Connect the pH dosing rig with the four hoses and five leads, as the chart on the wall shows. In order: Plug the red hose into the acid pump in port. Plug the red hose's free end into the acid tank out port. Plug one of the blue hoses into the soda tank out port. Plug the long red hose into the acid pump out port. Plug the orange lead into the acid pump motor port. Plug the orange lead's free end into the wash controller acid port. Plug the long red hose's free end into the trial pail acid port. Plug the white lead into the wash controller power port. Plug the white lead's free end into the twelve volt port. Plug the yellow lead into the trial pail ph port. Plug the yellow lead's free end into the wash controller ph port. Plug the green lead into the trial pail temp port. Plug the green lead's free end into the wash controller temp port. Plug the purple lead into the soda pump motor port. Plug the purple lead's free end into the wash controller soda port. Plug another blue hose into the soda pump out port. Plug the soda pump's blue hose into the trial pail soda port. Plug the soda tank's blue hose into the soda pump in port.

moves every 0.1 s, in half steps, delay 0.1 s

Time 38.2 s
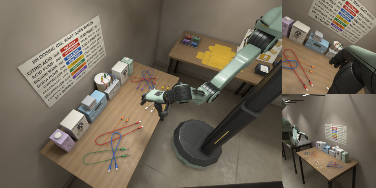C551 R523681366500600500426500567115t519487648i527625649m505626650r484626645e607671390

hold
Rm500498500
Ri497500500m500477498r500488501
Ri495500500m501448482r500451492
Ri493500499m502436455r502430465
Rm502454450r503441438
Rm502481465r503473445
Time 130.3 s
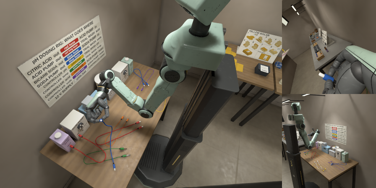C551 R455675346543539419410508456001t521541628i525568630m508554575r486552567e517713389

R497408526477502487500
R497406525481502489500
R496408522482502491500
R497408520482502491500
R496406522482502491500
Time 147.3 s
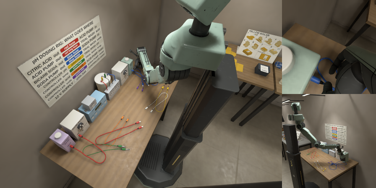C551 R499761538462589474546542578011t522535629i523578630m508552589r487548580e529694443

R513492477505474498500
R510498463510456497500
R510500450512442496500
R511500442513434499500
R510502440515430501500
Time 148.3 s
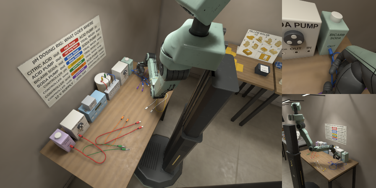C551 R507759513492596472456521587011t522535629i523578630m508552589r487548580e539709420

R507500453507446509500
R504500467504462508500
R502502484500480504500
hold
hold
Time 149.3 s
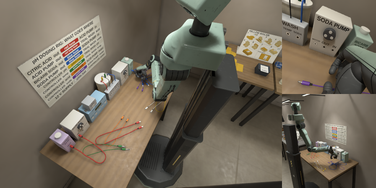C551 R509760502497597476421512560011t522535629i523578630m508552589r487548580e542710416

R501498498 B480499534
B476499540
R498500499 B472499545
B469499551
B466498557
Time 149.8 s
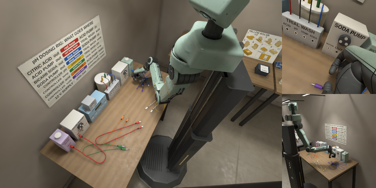C551 R503760491500597476414512549011t522535629i523578630m508552589r487548580e548710411

B463498560
B461498562
B461498564
R500500500 B461497565
B460497565
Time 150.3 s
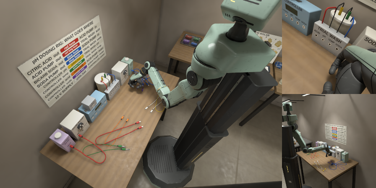C551 R498760471505597476405512528011t522535629i523578630m508552589r487548580e560710403

B460497563
B462498560
B464498557
B466498555
B469498551
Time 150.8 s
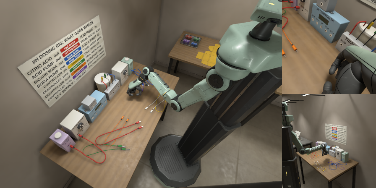C551 R498759449511597479401512504011t522535629i523578630m508552589r487548580e575710398

B473498544
R500500500 B477499537
B481499530
B485499524
B490499517
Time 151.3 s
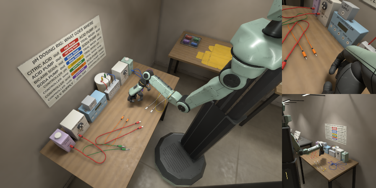C551 R501759434514597481402512488011t522535629i523578630m508552589r487548580e585710397

R499500502 B495499509
hold
hold
hold
hold
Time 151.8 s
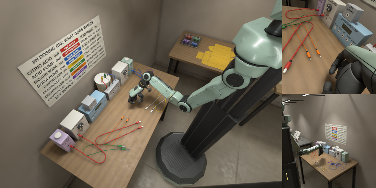C551 R501760432515597481402512484011t522535629i523578630m508552589r487548580e587710397

hold
R500480500 B500500500
R501464498500498500500
R496470492500490500500
R496484482500480500500
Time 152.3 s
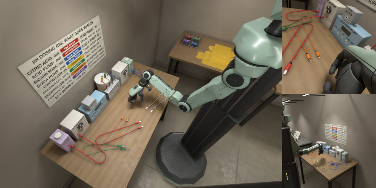C551 R501755432515597481402512484011t522535629i523578630m508552589r487548580e586710397

R494500466500460500500
R488514451499442502500
R484524439497430501500
R483528432497422501500
R484528428497418501500
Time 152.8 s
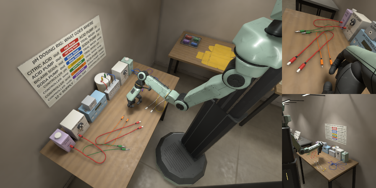C551 R499757421521597489418511444011t522535629i523578630m508552589r487548580e579707399

R484528428497418501500
R486528429497420501500
R488526434497426501500
R490522447499440502500
R493520461499456502500
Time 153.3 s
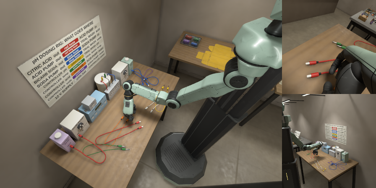C551 R496765402523597505481509402011t522535629i523578630m508552589r487548580e561699396

R498520478498474499500
R499520491498490499500
R499512497
R500504500
hold
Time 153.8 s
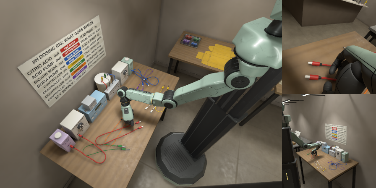C551 R494770397521597509504508400011t522535629i523578630m508552589r487548580e555695394

hold
R499504504495490502500
R502508507488478504500
R505514504486468503500
R513518499489464502500
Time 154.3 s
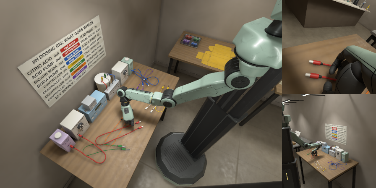C551 R494771397519598506511504401011t522535629i523578630m508552589r487548580e553693395

R527508495489464500500
R537498492491468501500
R530502494495478502500
R516510497497488501500
R504520501
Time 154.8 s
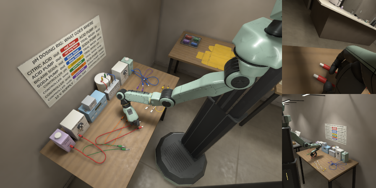C551 R501773396516599502541495409011t522535629i523578630m508552589r487548580e552692395

R496528505
R496532505
R497528503
R499516502
hold
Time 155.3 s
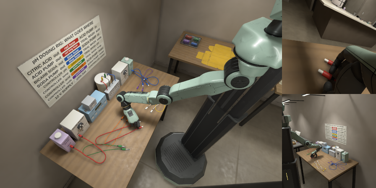C551 R501781397517599502542495410011t522535629i523578630m508552589r487548580e546686397

hold
Rt500499500
Rt500501500i500499500
R500502500t500504500i500495500
hold
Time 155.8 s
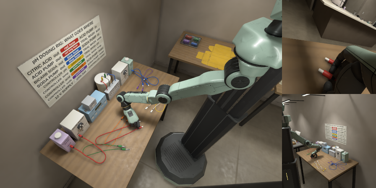C551 R501781397516599502542495410011t522535628i523578630m508552589r487548580e545685397

Ri501495500
Ri501495500
Rt500501500i501495500
Rt500502500i500495500
R502502501t500498500i500499500
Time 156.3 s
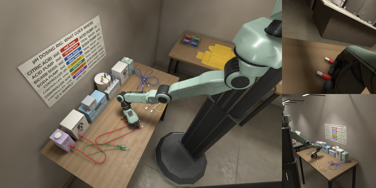C551 R501781397516599502542495409003t522539628i525571631m508552589r487548580e545685397

Rt500503499i500496498m500500499r500500499
R500500500t501507497i502492495m500500496r500500496
R500486500t501510496i502490494
R500470500t501508496i501492495m500500496r500500496
R497464501500508500500t501509496i501491496m500500496r500500497
